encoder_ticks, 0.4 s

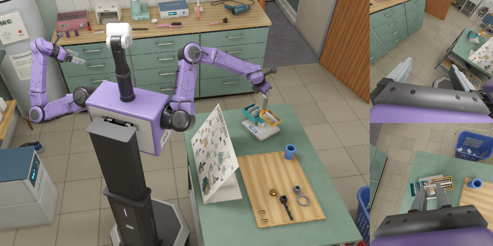R joints 138 -12 -52 106 81 -41 146, 513 -539 291, 42 -32 -85, -60 -80 0, 25. L joints 146 126 87 121 74 124 -63, 315 452 419, 61 -50 -62, -57 -82 10, 94. Torso joints 832. Base. Camera -881 -658 1419, 65 28 -70, 36 -93 -3
3616,1908,1461,3249,2969,1581,3706,25,3706,3486,3034,3428,2895,3455,1334,94,832,0,0,2048

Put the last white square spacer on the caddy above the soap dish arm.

3557,1926,1475,3183,2975,1596,3738,0,3706,3487,3035,3429,2895,3457,1333,94,832,0,0,2048
